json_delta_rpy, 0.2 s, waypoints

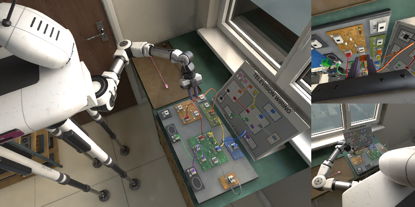R 701 -77 131, -1 -53 -85, 100 2 -2, 20. Base. Camera 377 -591 1006, 11 54 -83, 93 -36 -11

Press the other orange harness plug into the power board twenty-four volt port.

{"arm": {"position": {"x": -3.4, "y": -25.7, "z": -6.1}, "rotation": {"roll": -8.5, "pitch": -0.8, "yaw": -0.9}, "grip": 0.00}}
